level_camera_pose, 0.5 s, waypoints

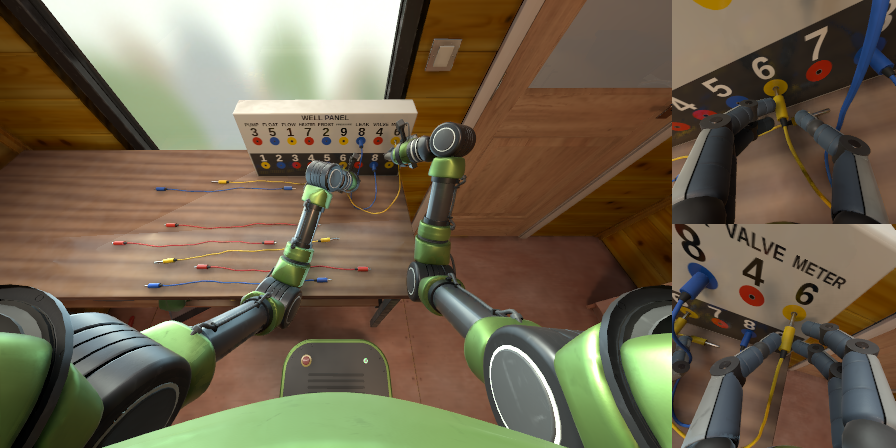R 194 466 601, -2 55 83, 89 -37 27, 16, tips 0 -12 146, 12 27 147, -12 16 148. L 29 571 600, -1 55 83, 89 38 -24, 21, tips 0 21 145, 12 -17 146, -12 -18 146. Base. Head 0 56. Camera 638, 0 83 55, 100 0 0
R549617400498555583589463527016t500500500i500500500m500500500 L507643400499555583589538476021t500500500i500500500m500500500 B500500500 E500500

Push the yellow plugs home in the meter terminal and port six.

R549617398499555584589462525019t500494499i500491500m500502500 L507643398499555584589538476018t500498500i500501500
